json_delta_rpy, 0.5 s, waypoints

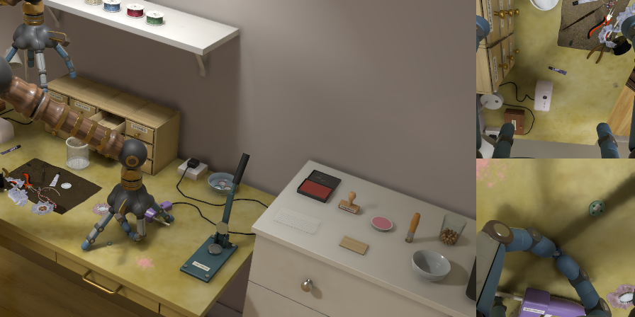R 673 -188 1, 0 0 -100, -18 98 0, 10, tips 0 -14 162, 140 0 163, 0 16 162, -139 0 164. L 512 288 307, 0 0 -100, 0 -100 0, 195, tips 0 110 179, 110 0 179, 0 -110 179, -110 0 179. Camera 218 -1540 1184, 43 73 -53, 89 -43 12

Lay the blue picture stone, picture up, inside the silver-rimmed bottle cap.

{"right": {"position": {"x": -6.7, "y": 18.6, "z": 43.8}, "rotation": {"roll": 0.5, "pitch": -0.3, "yaw": -0.3}, "grip": 0.00, "thumb": {"thumb_x": 0.0, "thumb_y": 1.2, "thumb_z": -1.1}, "index": {"index_x": -6.8, "index_y": 0.0, "index_z": 4.6}, "middle": {"middle_x": 0.0, "middle_y": -3.1, "middle_z": -1.2}, "ring": {"ring_x": -0.7, "ring_y": 0.0, "ring_z": -1.0}}, "left": {"position": {"x": -0.6, "y": 0.5, "z": -0.1}, "rotation": {"roll": 0.0, "pitch": -0.1, "yaw": 0.0}}}
